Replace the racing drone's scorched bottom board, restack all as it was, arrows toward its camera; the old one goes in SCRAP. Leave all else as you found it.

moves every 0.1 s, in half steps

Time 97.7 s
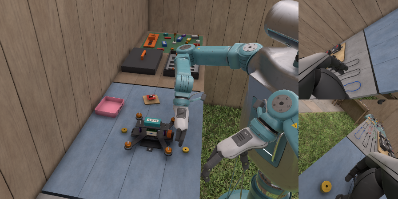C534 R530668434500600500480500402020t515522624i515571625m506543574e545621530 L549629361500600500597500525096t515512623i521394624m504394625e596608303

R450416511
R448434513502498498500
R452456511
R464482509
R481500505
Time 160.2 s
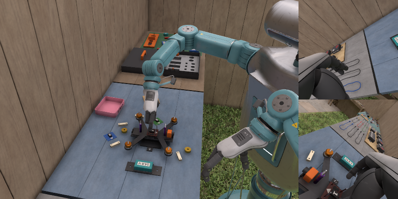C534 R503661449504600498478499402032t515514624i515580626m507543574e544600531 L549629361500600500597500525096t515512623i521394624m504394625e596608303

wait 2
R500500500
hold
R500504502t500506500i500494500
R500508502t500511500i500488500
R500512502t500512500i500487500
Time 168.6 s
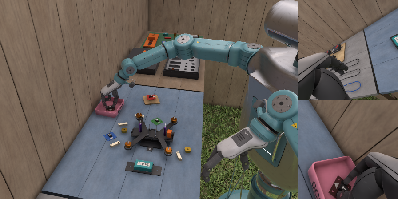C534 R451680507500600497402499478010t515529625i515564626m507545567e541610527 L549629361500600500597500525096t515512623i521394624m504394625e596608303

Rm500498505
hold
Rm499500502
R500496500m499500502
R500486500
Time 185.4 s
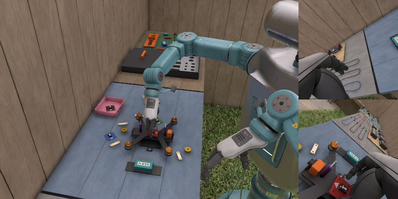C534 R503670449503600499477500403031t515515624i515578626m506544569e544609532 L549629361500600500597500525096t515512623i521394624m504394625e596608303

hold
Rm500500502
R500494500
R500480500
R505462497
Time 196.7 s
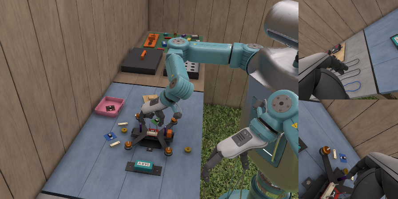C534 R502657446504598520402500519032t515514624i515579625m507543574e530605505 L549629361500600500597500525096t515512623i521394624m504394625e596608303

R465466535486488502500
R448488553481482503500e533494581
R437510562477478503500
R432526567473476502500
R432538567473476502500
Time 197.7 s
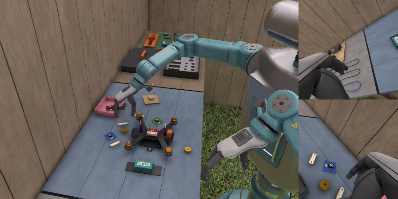C534 R471670473503598482401500483032t515514624i515579625m507543574e547612535 L549629361500600500597500525096t515512623i521394624m504394625e596609303

R484552514494496501500
R495536503
R500524500
hold
hold
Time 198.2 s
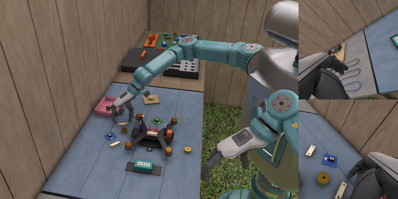C534 R469678475503598479402499481032t515514624i515579625m507543574e547615534 L549629361500600500597500525096t515512623i521394624m504394625e596609303

hold
R500508500
R500514500
R500518500
R500516500
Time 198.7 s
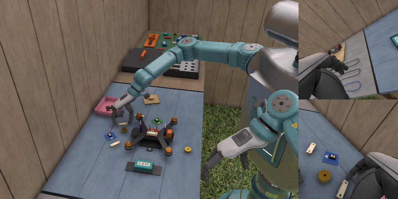C534 R469681475503598479402499482032t515514624i515579625m507543574e547616534 L549629361500600500597500525096t515512623i521394624m504394625e596609303

hold
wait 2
Rt501505500i500495500
hold
Rt500505500i500495500
Rt500504500i500495500
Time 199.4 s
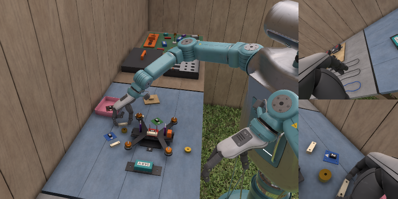C534 R469682475503598479402499482026t515518624i515575625m507543574e547616534 L549629361500600500597500525096t515512623i521394624m504394625e596609303

Rt500504500i500495500
Rt501500500i500499500
Rt500504499i500496499m500500499
Rt500506499i501494499m500500497
Rt500508499i501493499
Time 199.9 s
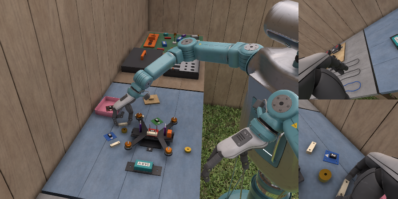C534 R469682475503598479402499482023t515519624i515572625m507543572e547616534 L549629361500600500597500525096t515512623i521394624m504394625e596609303

Rt500507499m500500497
Rm500500497
Rm500500497
Rm500500497
R500494500
R500480500m500500497
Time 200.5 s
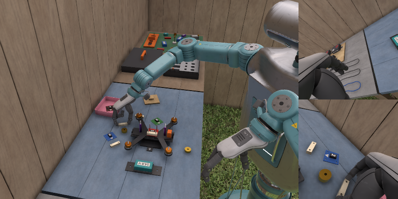C534 R469682475503598479402499482023t515520624i515573625m507544568e547616534 L549629361500600500597500525096t515512623i521394624m504394625e596609303

R504460499
R511442493500504498500
R527430482500510500500m500501499
R547428470500514500500
R564436461500520500500e510474514
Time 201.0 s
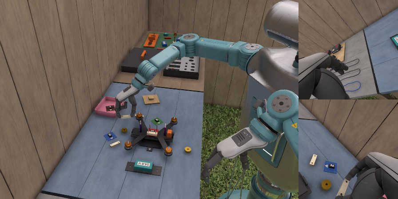C534 R475667472502598479401499488023t515520624i515573625m507544565e549611537 L549629361500600500597500525096t515512623i521394624m504394625e596609303

R574448452500524500500
R580462449500526498500
R582474447500526498500
R580488449500526500500
R574502452500524500500
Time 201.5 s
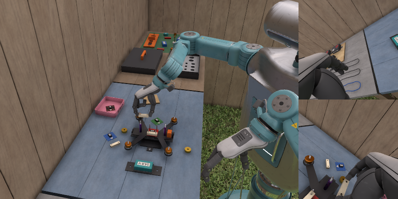C534 R496657459496598480401499511023t515520624i515573625m507544565e547609535 L549629361500600500597500525096t515512623i521394624m504394625e596609303

R556514463500518498500
R531524478500510498500
R513522492
R504512499
hold
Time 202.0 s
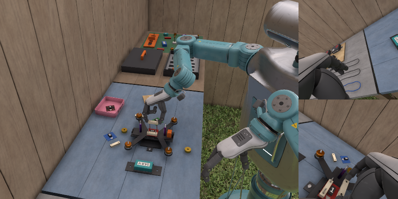C534 R504661453495598480402499520023t515520624i515573625m507544565e544611531 L549629361500600500597500525096t515512623i521394624m504394625e596609303

R500500500
hold
R500502500
R500502500500502500500
hold
R500502500500502500500
R500504500e498494498
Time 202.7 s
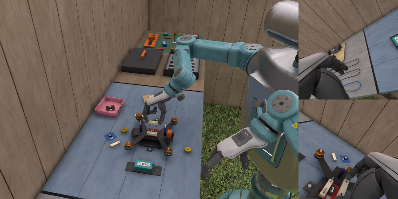C534 R504662453495598480402499521023t515520624i515573625m507544565e543612530 L549629361500600500597500525096t515512623i521394624m504394625e596609303

R500508500
R500508498
R500512500
R500510500
R500510500
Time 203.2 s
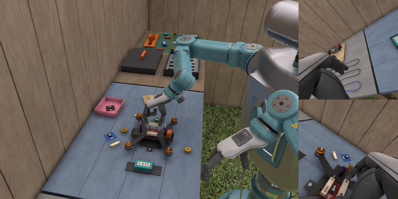C534 R504664453495598480402499521023t515520624i515573625m507544565e543612530 L549629361500600500597500525096t515512623i521394624m504394625e596609303

R500510500
R500512500
R500510500
R500510500
R500510500
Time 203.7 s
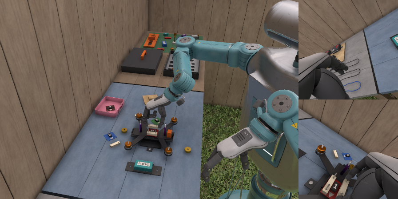C534 R504667453495598480402499521023t515520624i515573625m507544565e543613530 L549629361500600500597500525096t515512623i521394624m504394625e596609303

R500510500
R500510500
R500512500
R500512500
R500510500
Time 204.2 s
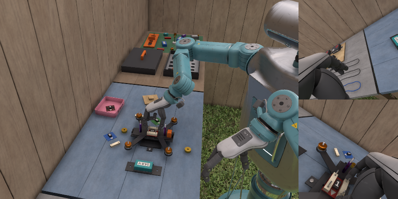C534 R504670453495598480402499521023t515520624i515573625m507544565e543615530 L549629361500600500597500525096t515512623i521394624m504394625e596609303

R500508498
hold
R500500500
Rt501506500i500493499
hold
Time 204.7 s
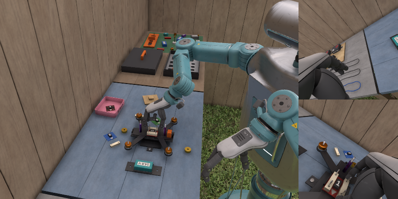C534 R504670453495598480402499521023t515520624i515573625m507544565e543615530 L549629361500600500597500525096t515512623i521394624m504394625e596609303

hold
hold
hold
hold
Rt501506499i501494499
Rt500502500i500498500
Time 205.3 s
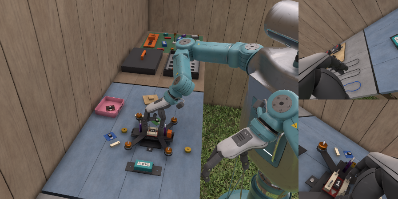C534 R504670453495598480402499521025t515519625i515574626m507544565e543615530 L549629361500600500597500525096t515512623i521394624m504394625e596609303

R500500500t500499500i500501500
Ri500501500
Rt500498500i500502500
Rt500498500i500502500
Rt500495500i500505500
Rt500496500m500499504
Rm500500506
Rm500500506
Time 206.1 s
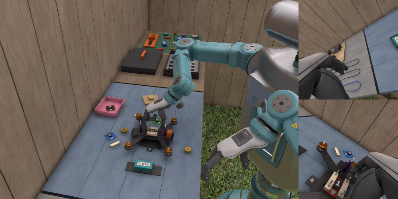C534 R504670453495598480402499521032t515514625i515579625m507544569e543615530 L549629361500600500597500525096t515512623i521394624m504394625e596609303

Rt500500499m500500505
R500488500m500499504
R500476500
R500468500
R500466500
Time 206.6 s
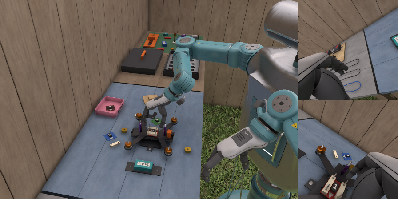C534 R504665453495598480402499521032t515514624i515579625m507543574e543613530 L549629361500600500597500525096t515512623i521394624m504394625e596609303

R500462500
R498460500t500500501
R490452501500496500500
R478444501502490498500
R459454502504480499500
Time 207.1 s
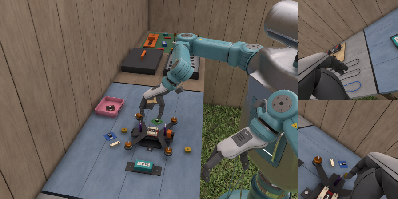C534 R501653453497598481401500516032t515514625i515579625m507543574e543608531 L549629361500600500597500525096t515512623i521394624m504394625e596609303

R445472502506472499500e500480500
R435492505506468501500e500488500
R431506502506466501500e497498495
R429522504508464501500e492506489
R427530504508464501500e488510484
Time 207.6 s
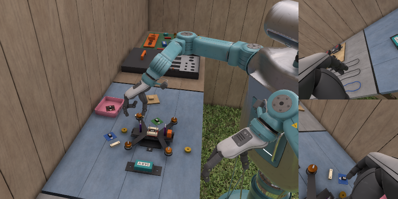C534 R483653454502599487401500485032t515514625i515579625m507543574e542606529 L549629361500600500597500525096t515512623i521394624m504394625e596608303

R427538502508464503500e485512478
R427544502506464503500
R429552502506464503500
R431558502508464503500
R435562503507468505500
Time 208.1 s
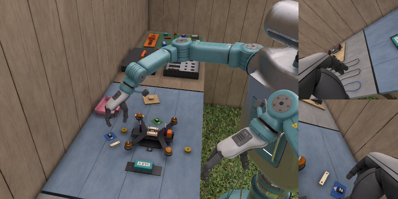C534 R464666455503600494411500454032t515514625i515579625m507543574e537611520 L549629361500600500597500525096t515512623i521394624m504394625e596608303

R443562502505472505500
R461550503503480505500
R480532501502488502500
R494516501
R498508500
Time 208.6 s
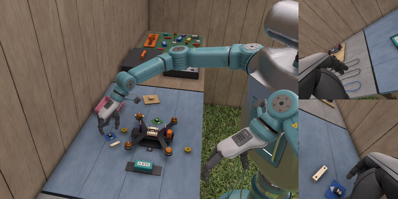C534 R457676455502600496418500443032t515514625i515579625m507543574e534617512 L549629361500600500597500525096t515512623i521394624m504394625e596608303

hold
hold
hold
R500502500502500502500t500505500i501495500
R500506500t500510500i501490500
R500508500t500512500i501487500
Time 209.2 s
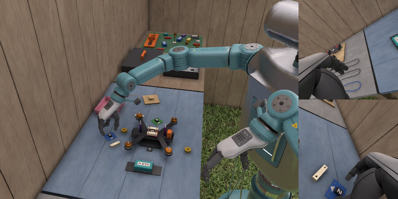C534 R457677455501600497418499443022t515520625i515572626m507543574e534618512 L549629361500600500597500525096t515512623i521394624m504394625e596608303

R500510502t500503499i500497499
R500510500t501511498i501489498m500500498
R500508500t500503500i500497500m500501500
R500508500
R500508500t500502500i500499500
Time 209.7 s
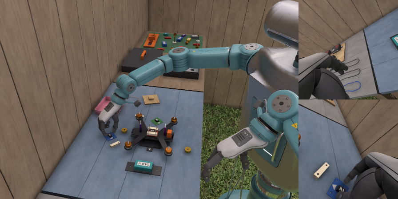C534 R457679455501600497418499443012t516527625i516565625m507544574e534619511 L549629361500600500597500525096t515512623i521394624m504394625e596608303

R500510500t500513496i501487496m500500498
R500510500t499501500i499501500m500500501
R500508500i499504501
R500508500
hold
